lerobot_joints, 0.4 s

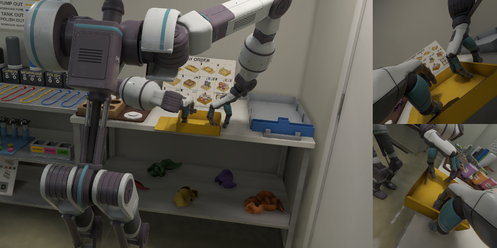R joints -31 135 2 102 5 34 54, 571 -396 824, -1 -6 -100, 5 100 -6, 27, tips 22 34 154, 30 82 155, 6 81 154. L joints 85 7 -104 115 -10 -103 97, 537 -237 859, 50 -7 -86, -85 13 -50, 55, tips 21 -20 153, 30 -95 155, 6 -96 154. Torso joints 466. Base. Camera -1121 -403 1452, 93 10 -35, 13 -99 6
{"right_j1.pos": -31.4, "right_j2.pos": 135.2, "right_j3.pos": 2.0, "right_j4.pos": 101.5, "right_j5.pos": 5.0, "right_j6.pos": 33.8, "right_j7.pos": 54.2, "right_grip.pos": 23, "right_thumb_x.pos": 21.7, "right_thumb_y.pos": 33.8, "right_thumb_z.pos": 153.6, "right_index_x.pos": 29.9, "right_index_y.pos": 81.6, "right_index_z.pos": 154.9, "right_middle_x.pos": 6.0, "right_middle_y.pos": 81.4, "right_middle_z.pos": 154.4, "left_j1.pos": 85.1, "left_j2.pos": 6.6, "left_j3.pos": -104.0, "left_j4.pos": 115.4, "left_j5.pos": -9.8, "left_j6.pos": -102.7, "left_j7.pos": 97.1, "left_grip.pos": 46, "left_thumb_x.pos": 21.3, "left_thumb_y.pos": -20.3, "left_thumb_z.pos": 153.1, "left_index_x.pos": 29.6, "left_index_y.pos": -95.4, "left_index_z.pos": 154.8, "left_middle_x.pos": 5.7, "left_middle_y.pos": -95.9, "left_middle_z.pos": 154.3, "t1.pos": 465.9, "forward.pos": 0.0, "left.pos": 0.0, "turn_left.pos": 0.0}

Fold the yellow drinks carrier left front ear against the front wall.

{"right_j1.pos": -32.3, "right_j2.pos": 135.2, "right_j3.pos": 2.3, "right_j4.pos": 101.6, "right_j5.pos": 4.9, "right_j6.pos": 32.4, "right_j7.pos": 53.9, "right_grip.pos": 30, "right_thumb_x.pos": 21.8, "right_thumb_y.pos": 33.9, "right_thumb_z.pos": 153.7, "right_index_x.pos": 30.9, "right_index_y.pos": 98.6, "right_index_z.pos": 157.1, "right_middle_x.pos": 6.1, "right_middle_y.pos": 81.4, "right_middle_z.pos": 154.4, "left_j1.pos": 85.0, "left_j2.pos": 6.3, "left_j3.pos": -103.9, "left_j4.pos": 115.2, "left_j5.pos": -9.9, "left_j6.pos": -102.6, "left_j7.pos": 97.1, "left_grip.pos": 46, "left_thumb_x.pos": 21.1, "left_thumb_y.pos": -20.3, "left_thumb_z.pos": 153.1, "left_index_x.pos": 29.6, "left_index_y.pos": -95.4, "left_index_z.pos": 154.9, "left_middle_x.pos": 5.7, "left_middle_y.pos": -96.0, "left_middle_z.pos": 154.4, "t1.pos": 465.3, "forward.pos": 0.0, "left.pos": 0.0, "turn_left.pos": 0.0}
